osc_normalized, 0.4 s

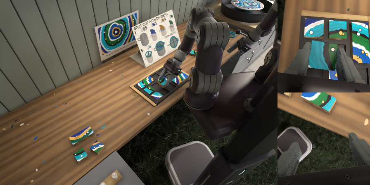R 404 -293 146, 26 43 -87, 84 -54 -1, 94. L 371 196 94, -16 58 -80, 96 28 2, 50. Base. Camera -324 579 844, 64 -20 -74, -31 -95 -1

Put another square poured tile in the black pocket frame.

[0.000, -0.003, -0.001, 0.000, 0.000, 0.000, -1.00, 0.023, -0.340, -0.170, -0.008, 0.004, 0.159, 0.15, 0.000, 0.000, 0.000]
